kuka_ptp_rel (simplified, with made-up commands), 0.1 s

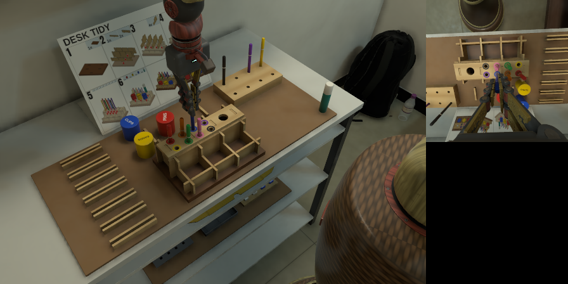R joints 6 20 33 89 0 38 16, 598 -60 968, 0 0 -100, 37 93 0, 7. Torso joints 309. Base. Camera 182 521 1604, 35 -58 -74, -86 -51 -1

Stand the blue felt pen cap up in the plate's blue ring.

PTP_REL {A1 0.09, A2 1.16, A3 0.59, A4 -0.48, A5 0.00, A6 -1.28, A7 -0.09}
GRIP(0.1)
